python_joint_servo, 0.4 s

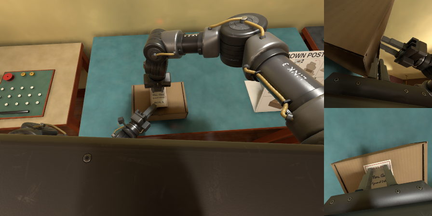R joints 75 -7 -107 73 -70 -16 -16, 490 36 92, 11 1 -99, 11 -99 0, 32. L joints 24 29 -110 101 65 -12 -57, 396 51 95, 81 -57 -14, 17 0 99, 4. Torso joints 872. Base. Camera 108 2 744, 40 1 -92, 3 -100 0
right.servo_j([1.311, -0.119, -1.864, 1.277, -1.214, -0.276, -0.286])
right.gripper.move(0.032)
left.servo_j([0.424, 0.504, -1.921, 1.762, 1.142, -0.213, -1.000])
left.gripper.move(0.004)
torso.move(0.872)
base.move(0.000, 0.000, 0.000)

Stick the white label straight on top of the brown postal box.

right.servo_j([1.303, -0.118, -1.870, 1.268, -1.203, -0.279, -0.294])
left.servo_j([0.407, 0.505, -1.924, 1.787, 1.158, -0.211, -1.033])
left.gripper.move(0.015)
